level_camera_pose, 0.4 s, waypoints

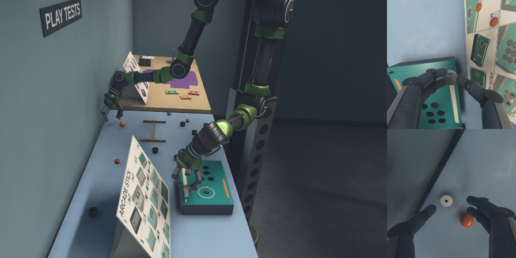R -409 776 1565, 0 100 0, 74 0 67, 57, tips 0 -37 145, 12 36 147, -12 36 147. L 33 690 873, 0 100 0, -99 0 13, 17, tips 0 18 145, 12 -17 146, -12 -17 146. Base. Camera 820, 4 46 89, 100 -8 0
R398694641500600500574500567057t500500500i500500500m500500500 L508673468500600500401500513017t500500500i500500500m500500500 B500500500

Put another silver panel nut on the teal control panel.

L508679467500600500401500513003t500491497i500509497m500507497
